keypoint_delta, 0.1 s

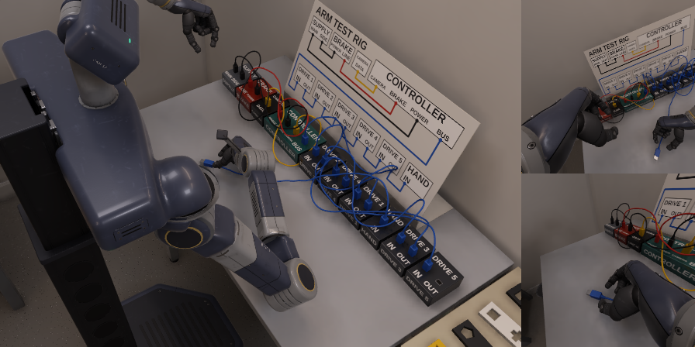R -108 1074 1015, -64 74 20, 32 1 95, 15, tips 15 26 124, 15 68 126, 6 43 74, -10 40 66, -21 39 59. L -138 804 1160, 19 94 -29, -84 0 -54, 15, tips 15 -26 124, 15 -68 125, 7 -43 74, -10 -40 66, -21 -39 60. Base. Camera 1117, 0 74 67, 100 0 0

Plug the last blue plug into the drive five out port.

R500500499499499496502499505t500500500i500500500m500500500r500500499l500500500 L501501499505500502497500497t500500500i500500500m500500500r500500500l501500499 B500500500
